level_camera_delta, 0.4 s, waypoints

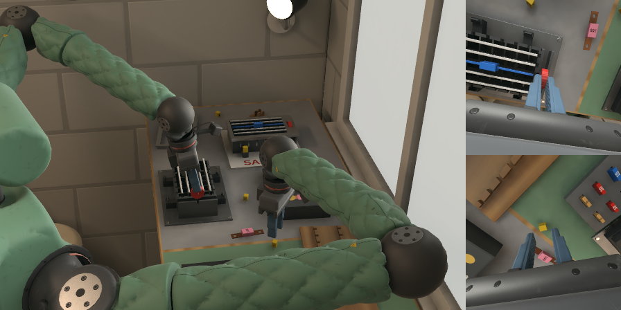R 110 1070 1361, 0 100 0, -42 0 -91, 28. L -84 1028 1477, 21 98 4, 16 0 -99, 9. Base. Camera 1127, 0 54 84, 100 -1 0

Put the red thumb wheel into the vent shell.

R500500500 L500524501499500500492 B500500500
